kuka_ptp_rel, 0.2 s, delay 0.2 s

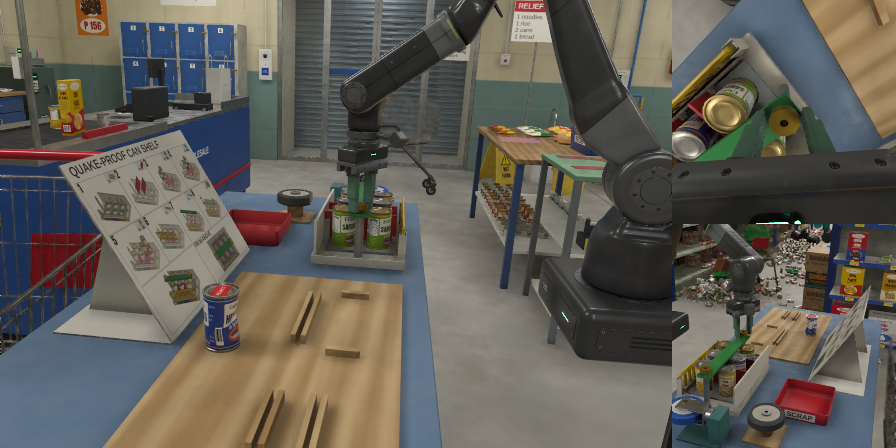R joints 10 39 86 0 55 -156, 538 -150 138, 0 0 -100, 56 83 0, 39. Torso joints 503. Base. Camera 487 913 419, 9 -95 -29, -99 -11 4

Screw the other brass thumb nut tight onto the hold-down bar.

GRIP(0.0)
